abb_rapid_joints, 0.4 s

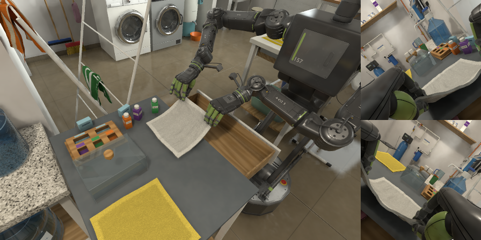R joints 48 78 -70 117 18 -27 68, 503 -301 940, 39 15 -91, 89 18 41, 0, tips 16 34 123, 22 47 125, 3 44 124, -12 47 122, -27 86 110. L joints 59 4 -82 97 0 -80 80, 509 -130 943, 39 -15 -91, -90 15 -41, 0, tips 14 -38 125, 21 -51 126, 3 -48 125, -13 -47 122, -28 -49 110. Torso joints 448. Base. Camera 982 231 1495, -48 -53 -70, -78 62 6
T_ROB_R: MoveAbsJ [48.5,78.2,-70.3,117.1,17.9,-26.9,68.5], vmax, fine, tool0;
T_ROB_R: g_MoveTo 0.0;
T_ROB_R: Set_thumb [16.0,33.9,123.5];
T_ROB_R: Set_index [21.7,47.5,124.7];
T_ROB_R: Set_middle [3.1,44.1,124.1];
T_ROB_R: Set_ring [-12.2,47.0,121.7];
T_ROB_R: Set_little [-27.4,85.8,109.7];
T_ROB_L: MoveAbsJ [59.0,4.1,-82.0,96.8,0.3,-80.4,80.0], vmax, fine, tool0;
T_ROB_L: g_MoveTo 0.0;
T_ROB_L: Set_thumb [14.2,-38.0,124.5];
T_ROB_L: Set_index [21.5,-50.7,125.8];
T_ROB_L: Set_middle [2.7,-48.0,124.6];
T_ROB_L: Set_ring [-12.7,-46.9,122.0];
T_ROB_L: Set_little [-27.7,-48.7,109.6];
Set_torso [447.8];
Set_base [0.0,0.0,0.0];

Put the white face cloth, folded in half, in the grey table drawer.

T_ROB_R: MoveAbsJ [65.7,78.7,-72.7,117.5,58.1,-41.0,41.1], vmax, fine, tool0;
T_ROB_R: Set_thumb [19.6,67.6,107.0];
T_ROB_R: Set_index [17.9,27.5,114.0];
T_ROB_R: Set_middle [5.5,36.2,119.4];
T_ROB_R: Set_ring [-12.3,47.9,121.7];
T_ROB_L: MoveAbsJ [65.0,2.0,-73.0,97.0,18.9,-87.4,73.6], vmax, fine, tool0;
T_ROB_L: Set_thumb [20.3,-76.4,103.6];
T_ROB_L: Set_index [18.3,-26.4,113.3];
T_ROB_L: Set_middle [5.2,-38.6,119.2];
T_ROB_L: Set_little [-27.7,-49.5,109.6];
Set_base [-0.1,-0.1,0.0];
